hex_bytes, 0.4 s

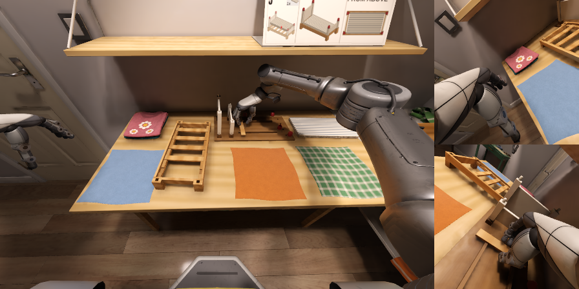R 137 450 611, -1 100 -1, -100 -1 -2, 24, tips 15 30 134, 25 71 136, 7 71 135, -12 72 131. L -494 317 296, 0 100 0, 0 0 -100, 104, tips 9 10 133, 25 -112 135, 6 -113 135, -11 -113 131. Base. Head 0 45. Camera 1277, 0 71 70, 100 0 0

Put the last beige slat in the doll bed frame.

7C982782E800800800C49800800800800800800800800800800800800800800800800800800000800800800800800800800800800800800800800800800800800
